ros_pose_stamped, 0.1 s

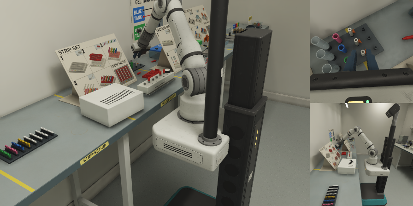R 692 -382 939, 61 -25 -75, -38 -92 -1, 22. Base. Camera -444 1002 1463, 53 -73 -43, -82 -58 -2
pose: {position: {x: 0.6925, y: -0.3817, z: 0.9392}, orientation: {x: 0.918, y: -0.184, z: 0.344, w: 0.066}}
gripper: {position: 0.0215}
base: {forward: 0.0000, left: 0.0000, turn_left: 0.000}

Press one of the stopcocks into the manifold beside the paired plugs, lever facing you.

pose: {position: {x: 0.6926, y: -0.3815, z: 0.9399}, orientation: {x: 0.918, y: -0.185, z: 0.346, w: 0.067}}
base: {forward: 0.0002, left: 0.0000, turn_left: 0.000}
